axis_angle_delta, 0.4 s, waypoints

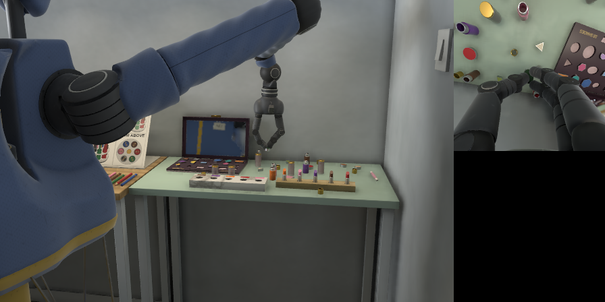R 874 -246 94, -1 4 -100, -48 87 4, 0, tips 0 -12 176, 15 9 178, -15 11 178. Base. Camera -600 -965 459, 83 51 -24, 52 -86 -1

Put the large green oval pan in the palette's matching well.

position: -3.1 5.6 0.0; rotation: 0.00 0.01 1.00 24.5; thumb: 0.0 0.4 -0.2; index: 0.0 -0.3 -0.1; middle: 0.0 -0.5 -0.2
base: 0.0 0.0 0.0
